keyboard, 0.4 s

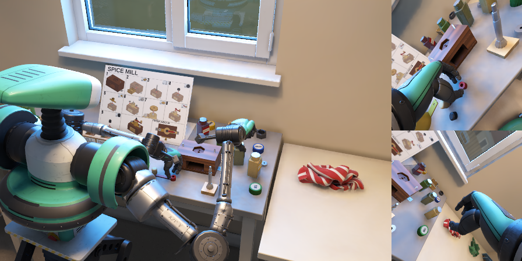R 162 810 1110, 36 89 29, 11 -34 93, 20, tips 15 22 124, 15 71 125, 7 43 74, -10 41 66, -22 39 60. L -91 1031 1213, -4 100 2, -61 -1 -79, 23, tips 15 -28 124, 24 -67 126, 6 -64 125, -10 -43 56, -22 -42 51. Base. Camera 1064, 0 57 83, 100 0 0

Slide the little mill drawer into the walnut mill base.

R> x1 L> r9 z13 middle 0 -2 0 ring 0 1 4 little 0 1 3
